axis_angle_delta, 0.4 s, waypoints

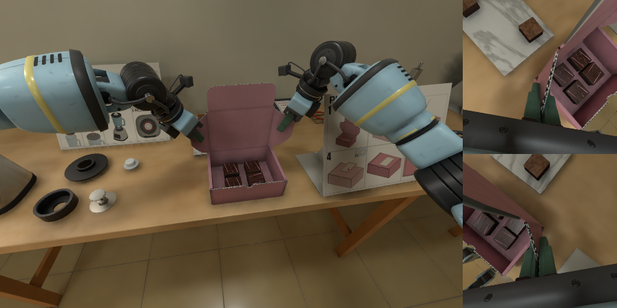R 660 -153 168, 17 30 -94, 87 -49 0, 2. L 620 95 158, 36 -35 -86, -69 -72 0, 2. Base. Head 0 43. Camera 204 0 477, 73 0 -68, 0 -100 0

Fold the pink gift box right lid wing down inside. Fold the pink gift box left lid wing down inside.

right position: -0.7 0.5 0.0; rotation: 0.00 0.02 -1.00 16.7; gripper: 0.0
left position: -0.6 -0.9 0.0; rotation: 0.00 0.02 1.00 16.7; gripper: 0.0
base: 0.0 0.0 0.0
head: -0.1 0.0
